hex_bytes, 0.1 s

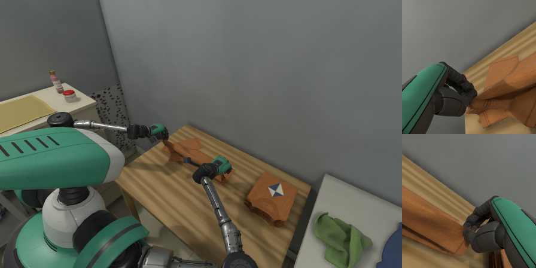R 108 705 601, 20 94 28, 57 -34 74, 0, tips 15 47 121, 19 59 125, 5 56 124, -12 53 122, -28 56 109. L -188 705 825, 23 94 26, -57 35 -75, 0, tips 14 -53 119, 22 -56 126, 4 -56 126, -12 -49 122, -27 -51 109. Base. Camera 812, 2 63 78, 100 -3 0

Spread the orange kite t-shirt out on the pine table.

7FF7A8805800800800FFF80080080080080080080080080080080080080080080080385A800800800800FFF800800800800800800800800800800800800800800800800800800
